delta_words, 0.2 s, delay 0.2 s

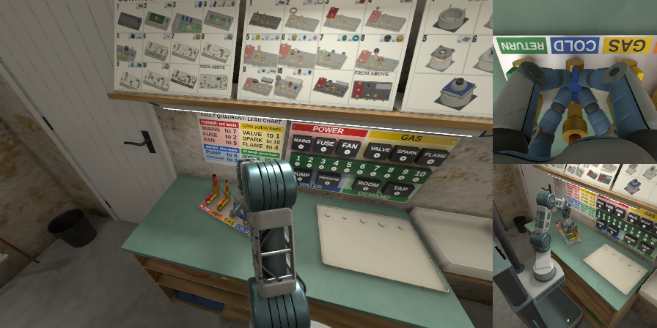R 3 672 485, 0 100 0, -24 0 97, 12, tips 0 -16 156, 16 0 157, 0 16 156, -15 0 157. Base. Camera 735, 0 61 79, 100 0 0

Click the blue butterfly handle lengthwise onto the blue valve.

R right 0 open 5t500496500i503500500m500503500r496500500 B500500500
